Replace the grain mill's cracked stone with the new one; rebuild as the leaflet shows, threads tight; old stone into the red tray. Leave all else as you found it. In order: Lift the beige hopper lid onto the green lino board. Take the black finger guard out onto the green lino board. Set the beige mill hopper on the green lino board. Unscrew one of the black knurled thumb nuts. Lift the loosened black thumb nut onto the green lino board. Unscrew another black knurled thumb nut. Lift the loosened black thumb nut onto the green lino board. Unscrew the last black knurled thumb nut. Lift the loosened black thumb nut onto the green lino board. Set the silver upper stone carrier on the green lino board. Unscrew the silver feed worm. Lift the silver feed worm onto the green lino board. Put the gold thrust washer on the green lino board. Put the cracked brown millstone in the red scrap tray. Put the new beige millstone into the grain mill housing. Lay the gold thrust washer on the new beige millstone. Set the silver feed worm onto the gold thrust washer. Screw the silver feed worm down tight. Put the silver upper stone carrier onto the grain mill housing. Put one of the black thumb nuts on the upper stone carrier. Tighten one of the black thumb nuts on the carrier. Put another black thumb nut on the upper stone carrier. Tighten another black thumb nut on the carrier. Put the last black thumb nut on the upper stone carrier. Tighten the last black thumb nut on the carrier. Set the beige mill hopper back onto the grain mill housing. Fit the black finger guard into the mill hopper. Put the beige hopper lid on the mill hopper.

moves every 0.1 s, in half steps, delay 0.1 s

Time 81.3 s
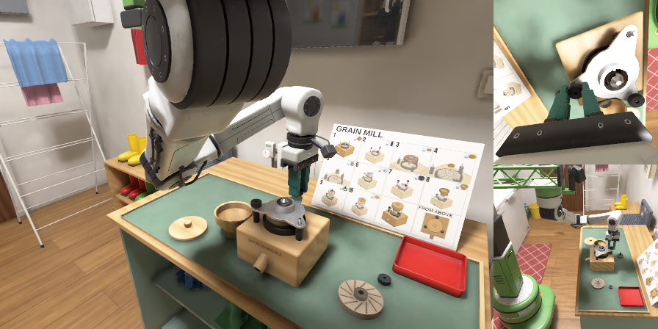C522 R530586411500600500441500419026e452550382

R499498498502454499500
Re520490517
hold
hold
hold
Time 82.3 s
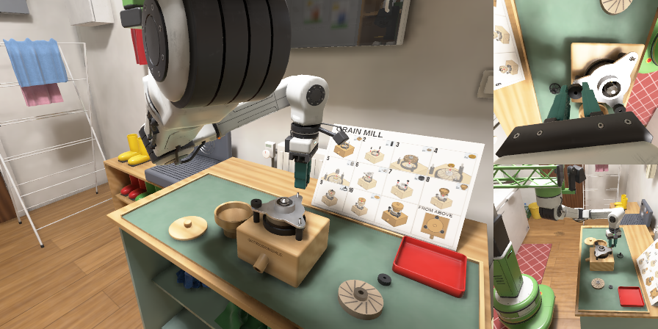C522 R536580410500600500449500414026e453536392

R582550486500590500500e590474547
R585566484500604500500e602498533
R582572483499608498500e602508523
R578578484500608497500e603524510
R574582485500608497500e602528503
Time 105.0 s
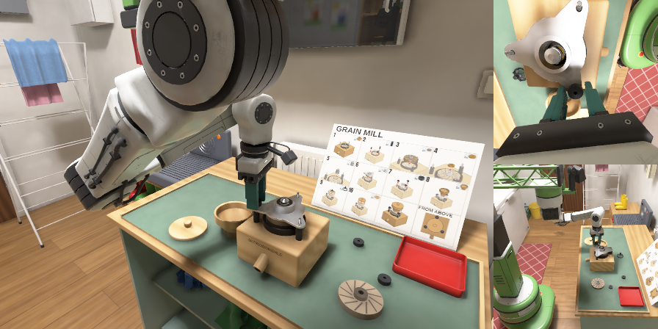C522 R502587399500600500444500417035e424544364

R499500498500614500500e500438557
R499500498500620500500
R499500498500622500500
R498500497499622498500e514452549
R498500497500620500500
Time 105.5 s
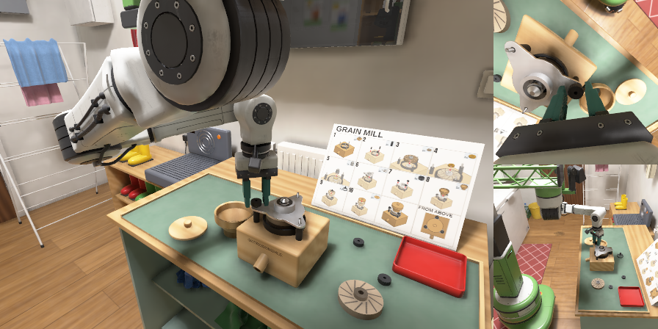C522 R502587399500600500401500510035e419528371

R497500500500616500500
R499500498500614500500e524478539
R499498498500616500500
R498500497500620500500
R497500500500622500500
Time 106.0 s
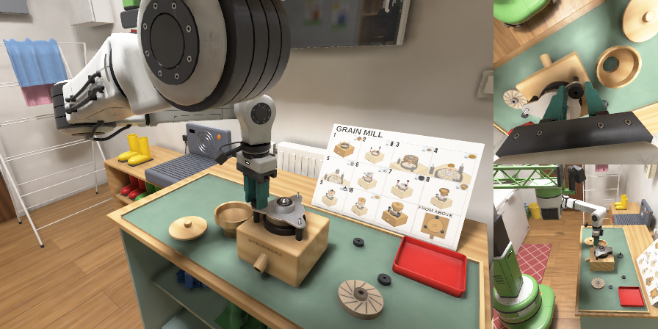C522 R502587399500600500461500592035e419517376

R497500500500622500500
R499500498500622500500
R498500497500620500500e534472542
R499500498502616499500
R497500500502612499500e528506527
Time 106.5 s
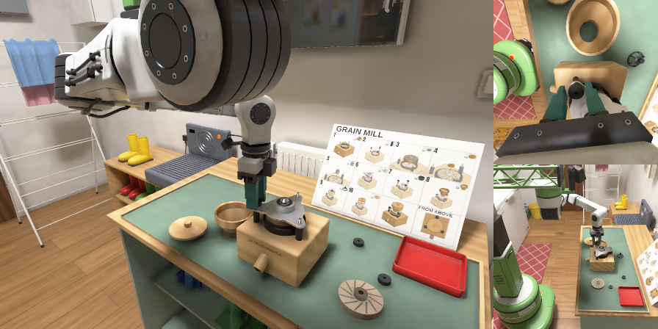C522 R502587399500600500564500577035e420506380

R499500498500612500500
R499500498500614500500e528512527
R499500498500614500500e529518526
R496500498500612500500e526526521
R499500498500604500500
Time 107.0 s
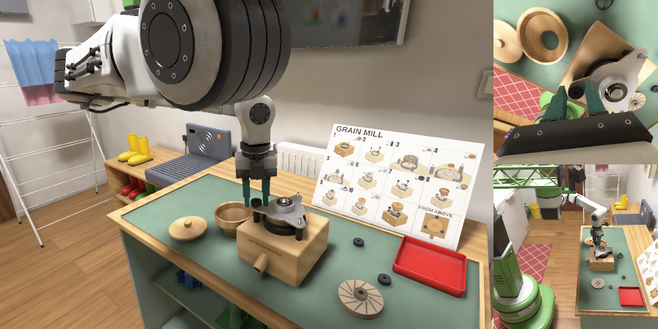C522 R502587399500600500599500485035e419507379

R499500498500588500483e529510528
R499500498500560500500e526518525
hold
R499500498500506500500
hold
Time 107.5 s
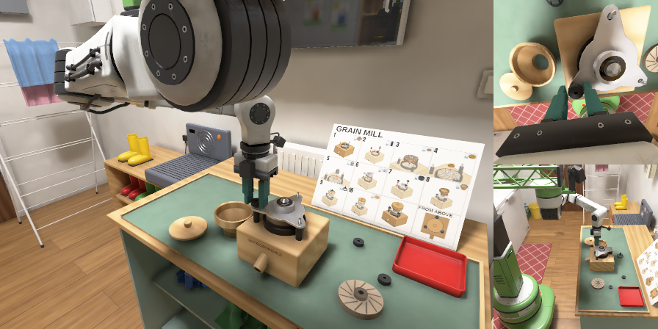C522 R502587399500600500582500443027e420506380

hold
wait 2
R497500500502470499490
R497500500502436499500
R499500498500406500500
R499500498500388500500
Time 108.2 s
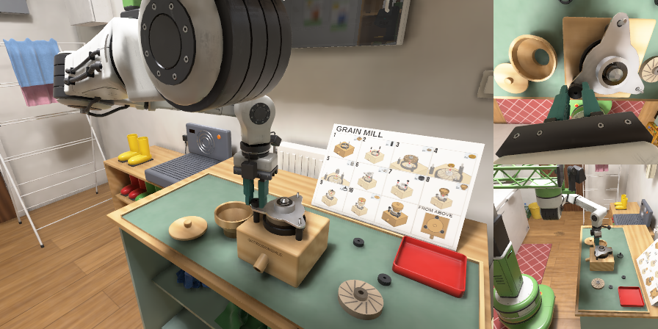C522 R502587399500600500595500470026e419511378

R499500498500380500500
R497500500500378500500
R497500500502378499500
R497500500500378500500
R497500500500378500500
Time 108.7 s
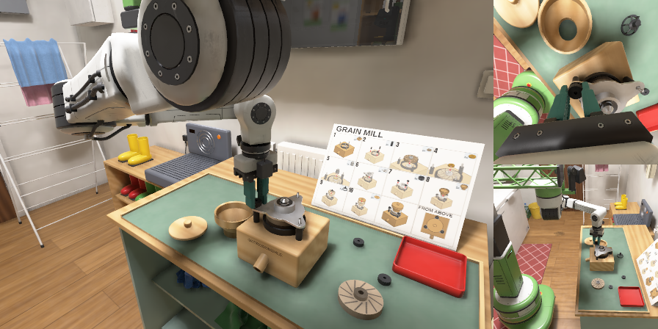C522 R502587399500600500571500571026e419523373

R497500500502378499500
R496500498500378500500
R496500498500378500500e538558504
R496500498502378499500
R496500498500378500500
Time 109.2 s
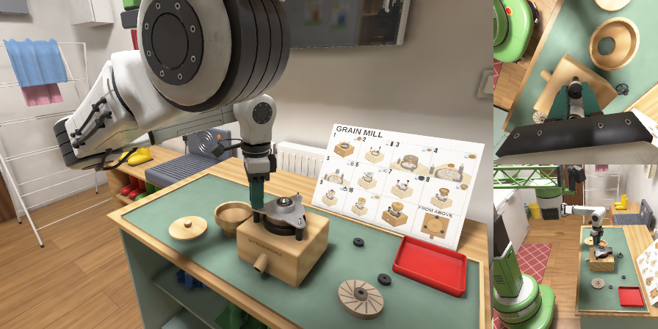C522 R502587399500600500468500595026e422538367

R498500497500378500500
R498500497500378500500
R498500497500378500500e552558499
R496500498500378500500
R496500498500378500500e556554498
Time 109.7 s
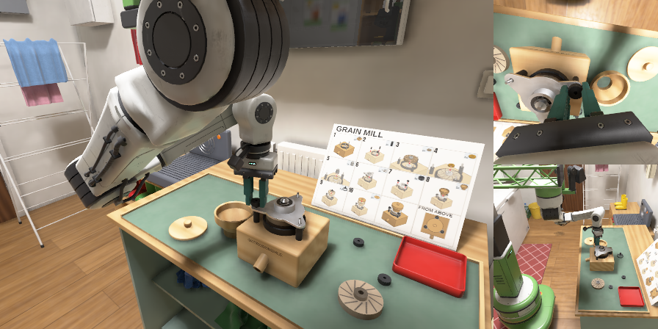C522 R502587399500600500401500513026e429553360

R498498497502378499500e543534508
R498498497502378499500e527510520
R499498498499382498500e520500527
R499498498499396498500e519498528
R499498498500418500500e519496528
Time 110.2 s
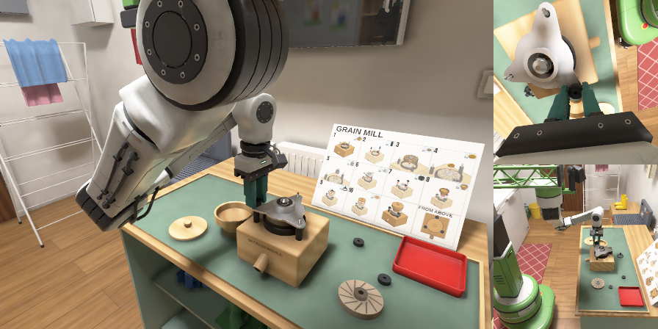C522 R502586399500600500443500418026e432558358

R498498497500454500500
R498500497500484500500
hold
R499500498
hold
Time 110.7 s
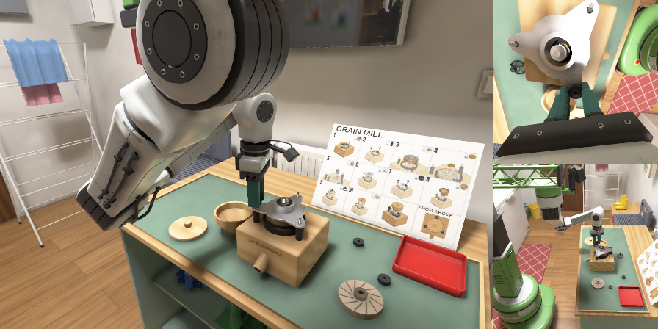C522 R502586399500600500468500405026e432558358

R497494500e514492532
R498484497e509482538
R498470497e506472548
R499458498e505462556
R486470501499510498500e490452547
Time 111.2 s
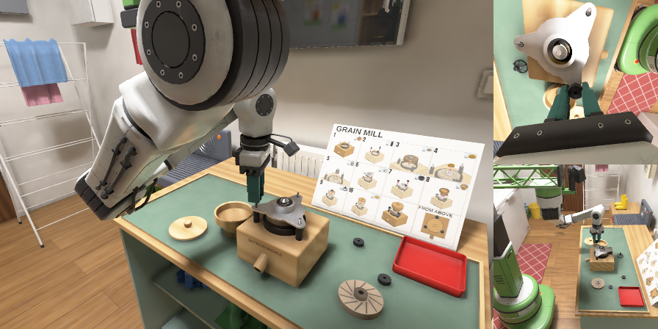C522 R502580399500600500468500405026e430552362

R462502503502528499500e464440522
R443536508502554499500e440414510
R436556508500582500500e442406509
R436566508499600498500e462432503
R438570507499608498500e481462502
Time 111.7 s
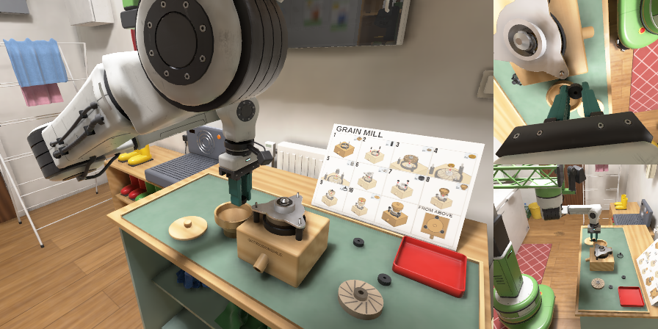C522 R490589401500600500422500437026e413531359

R440572507500608500500e492478506
R443572508503608500500e501482514
R446574505502610499500e506486521
R449578506500610500500e513494530
R456578505501596502500e522518529
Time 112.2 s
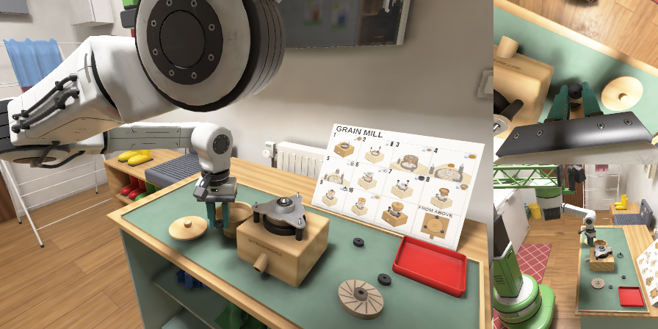C522 R475609404500600500405501531026e407524354

R468574504501570502500e528534527
R480560500502542499500e529536528
R492538499502520499500
R496522498
R499514498500500500500
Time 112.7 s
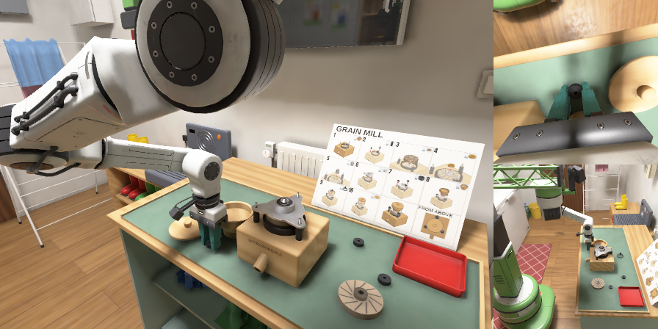C522 R471622404500600501422500562026e408528353

R499508498
R499504498
hold
hold
R500500497
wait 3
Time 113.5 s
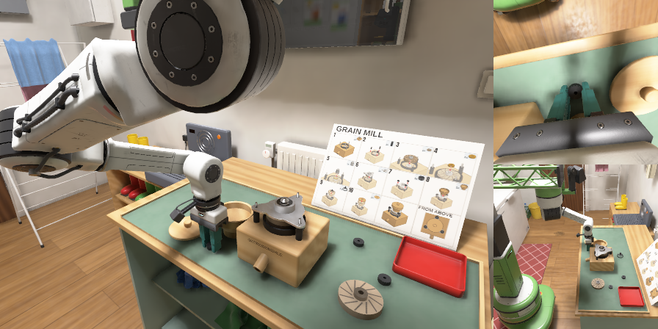C522 R471623404500600500422500562026e408528353

R498500497500500500514
hold
hold
R497500500
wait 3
R497494500
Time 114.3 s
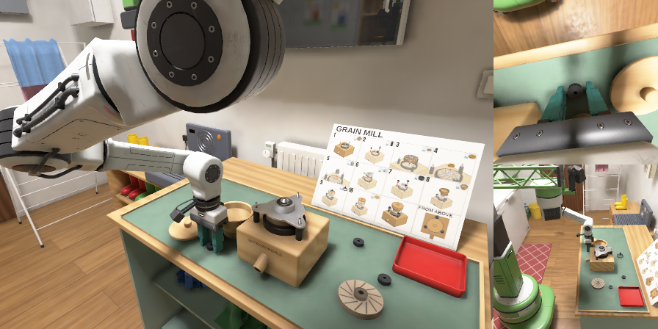C522 R471623404500600500422500562040e408528353

R497486500
R497468500
R497448500500500500528
R506418498
R519390496
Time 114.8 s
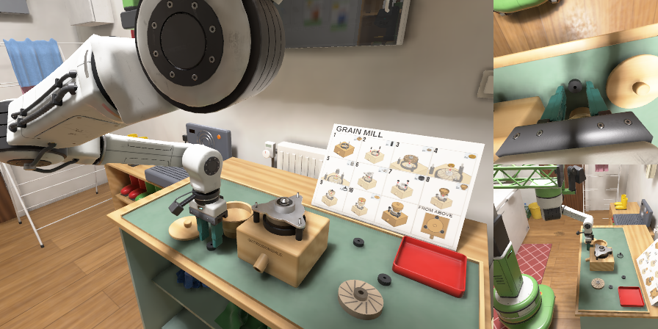C522 R471614404500600500422500562040e406522353

R542376493e519452566
R566378488e535458586
R589392486e554472605
R605406483e573482620
R618420481
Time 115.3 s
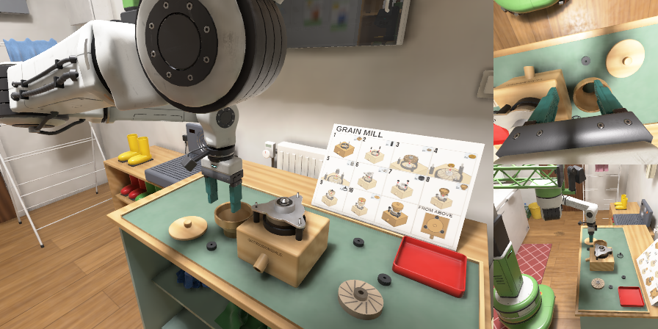C522 R487584402500600500422500562068e410509367

R629434478
R624462479
R611490481
R573510488
R530520493e559518538
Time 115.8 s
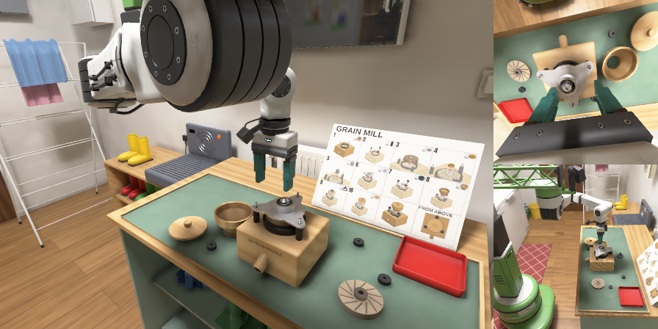C522 R518573397500600500422500562068e433510390

R502518496e532516519
R497510500
hold
hold
R499522498
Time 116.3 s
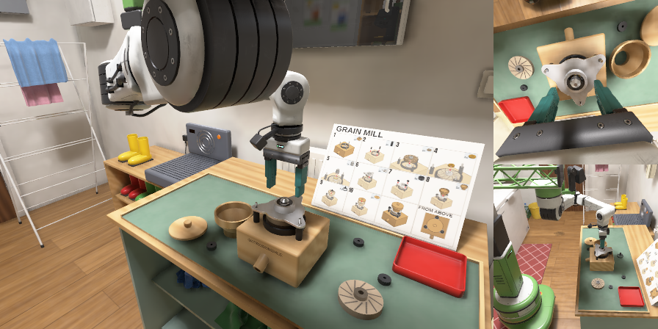C522 R519576397500600500422500562068e433511390

R499542498
R499552498
R499548498
R499532498
R498516497500500500476
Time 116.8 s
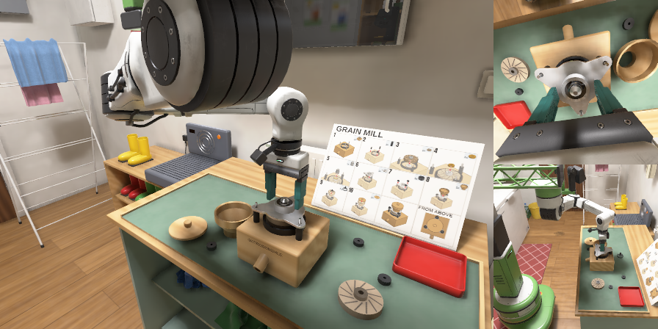C522 R520587397500600500422500562068e434518389

hold
hold
hold
hold
hold
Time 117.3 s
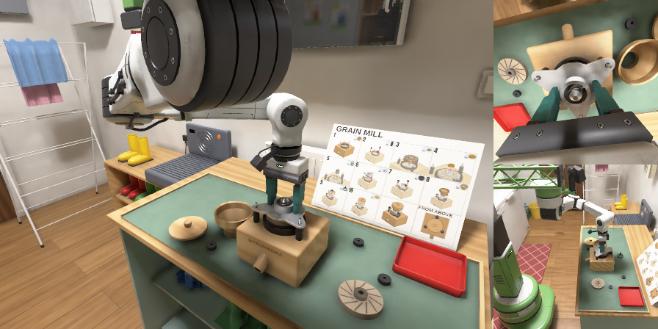C522 R519588397500600500422500562053e434518389

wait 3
R499500498502498499490
hold
hold
R499500498500500500500
hold
hold
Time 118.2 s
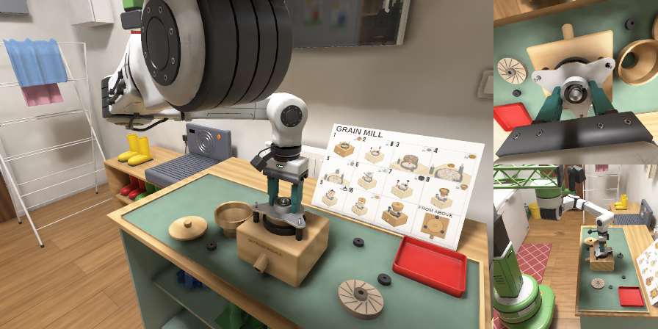C522 R519588397500600500421500562052e434518389

hold
R499484498
R499464498
R499444498e526476525
R499434498e526472525
R499428498e526470525
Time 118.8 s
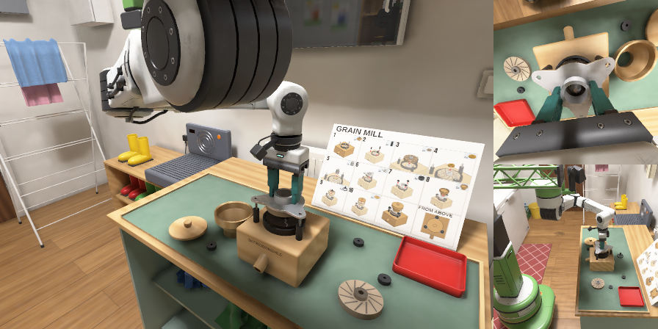C522 R519578397500600500421500562052e433512390

R497432502e526488521
R490450530e522498516
R478476561
R468506591
R462530609
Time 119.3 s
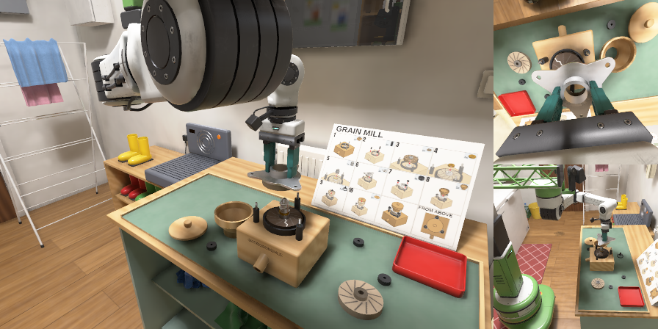C522 R516569409500600500421500562052e431509389

R461548614
R461558612
R464568605
R464576599
R470588590
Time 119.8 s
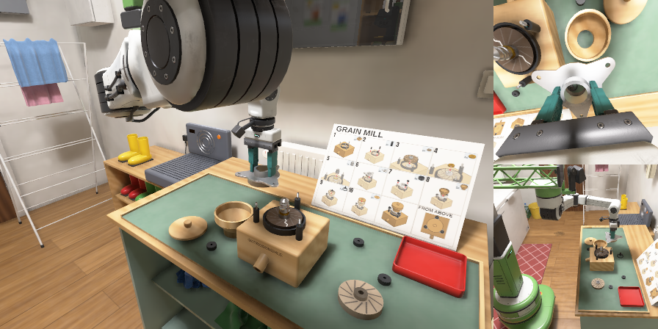C522 R507585438501600499421501562052e434516389

R474598579
R479608558
R485608536e580560523
R494592515e573550520
R497570502e565542516
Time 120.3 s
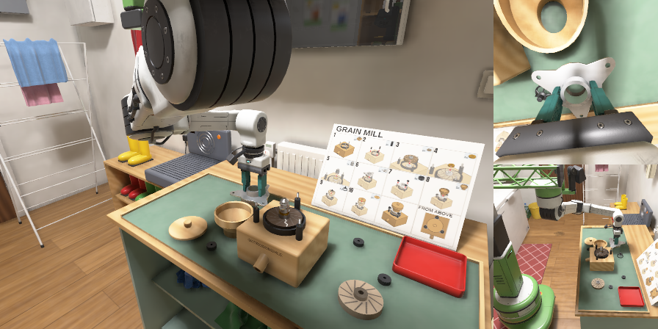C522 R502611453500600499421501561052e443529391

R500544497e556530515
R500524497
R500508497
hold
hold
R499502496500500500516
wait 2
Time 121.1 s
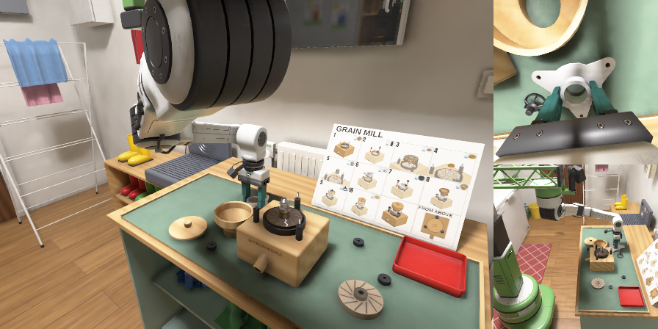C522 R502618453500600500421500562052e445532391

hold
hold
hold
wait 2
R499494498
R499484498
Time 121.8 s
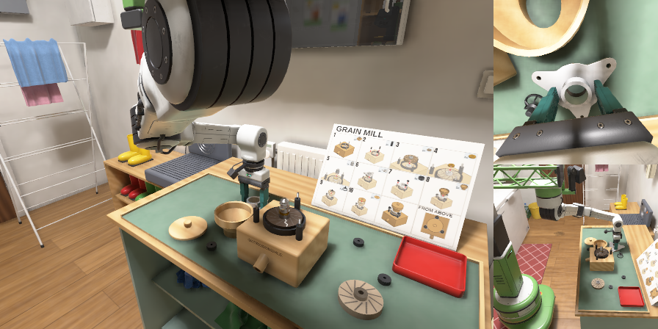C522 R502619452500600500421500562068e445532391

R499470498
R499454498
R502440486502516499472
R509430466502542499500
R514432452500570500500e508468517
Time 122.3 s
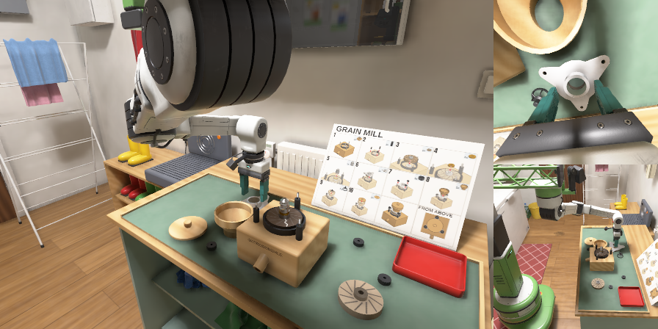C522 R503608451500600501427500568068e440526390

R515444446500592500500e513468520
R515454444498606501500e514472519
R515458444498610501500e516478518
R516458445500610500500e520478520
R515460444500610500500e520476520
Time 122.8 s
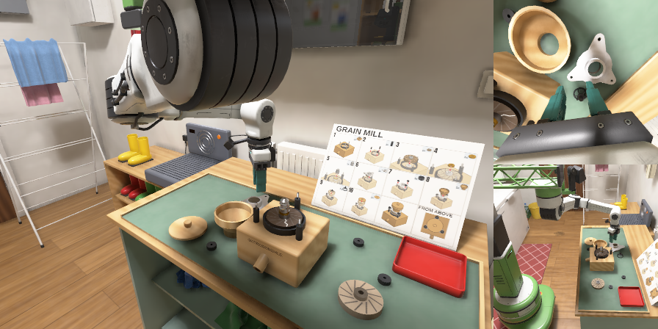C522 R507594437500600501506499600040e434515390

R517462442500610500500e520478520
R518462441500610500500
R517462440500610500500e525506516
R517464440498610501500e525510516
R516466438498610501500e530520517
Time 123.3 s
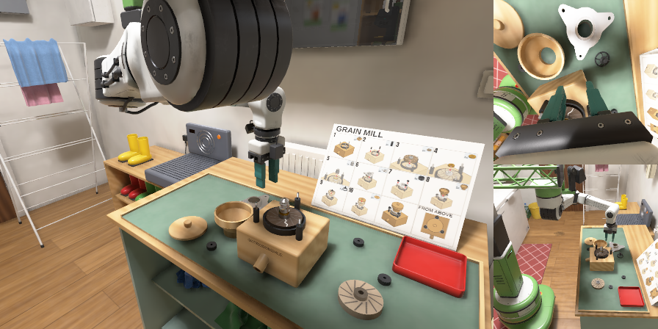C522 R512584422500600501588499548040e431510389

R516466438500610500500e529512518
R518470437499610498500e529516518
R518470437500610500500e536520521
R520480433500596500500
R521492432500574500500
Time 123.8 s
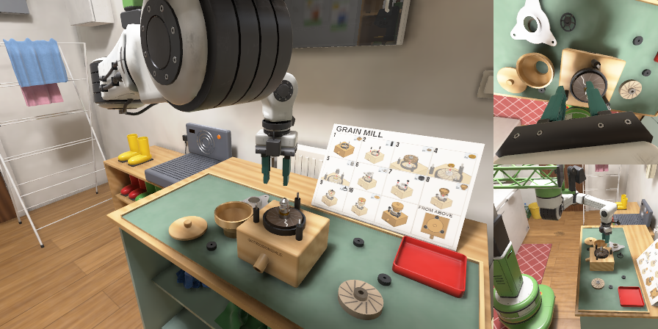C522 R517575406500600501588500452040e431510389

R516504445500546500500
R507514472500520500500e536504525
R501518492e534506522
R499512498e530506520
R499506498e528514517
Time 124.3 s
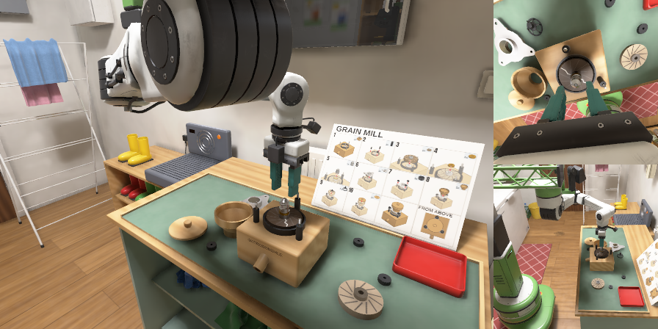C522 R519578397500600501571500429040e433509391

hold
hold
hold
R498518497
R499538498
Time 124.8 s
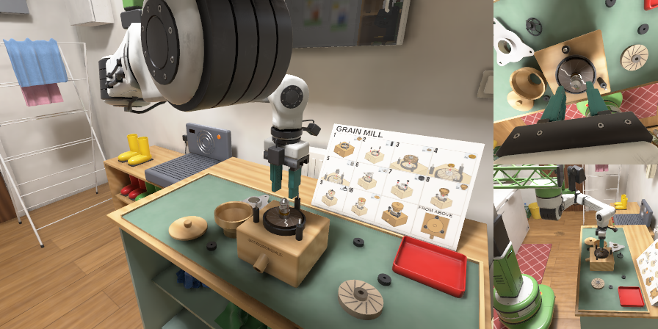C522 R519578397500600501571500429040e433510391

R499550498498502501500
R499546498
R499532498500500500500
R499514496502500499477
R499504498
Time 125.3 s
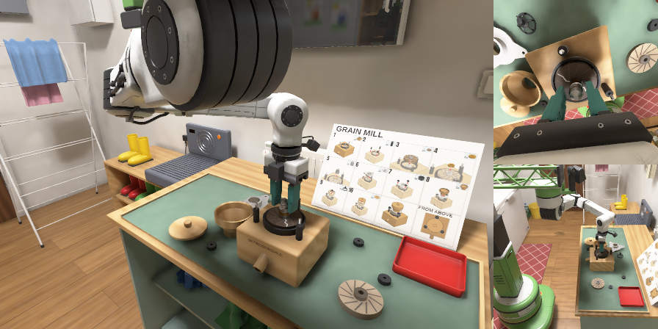C522 R519589397500600500570500429040e434515390

hold
hold
hold
hold
hold
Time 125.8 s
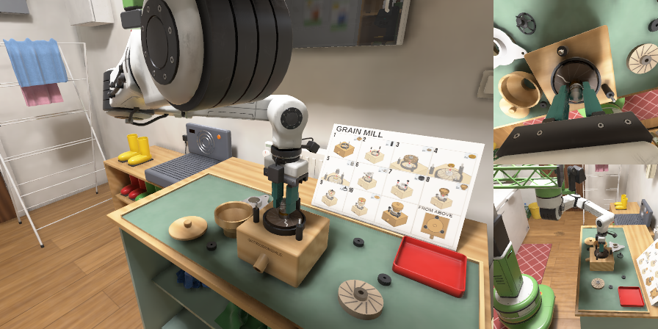C522 R519589397500600500570500429025e434515390

hold
hold
R499500498500500500490
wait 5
R499500498500468500500
R499500498500434500500
R499500498500406500500
R499500498500390500500
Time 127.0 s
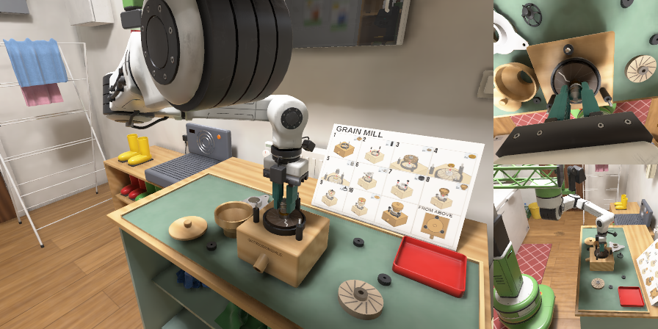C522 R519589397500600500589500454024e434520388

R499500498500380500500
R499500498499378498500
R499500498499378498500
R499500498500378500500
R499500498500378500500
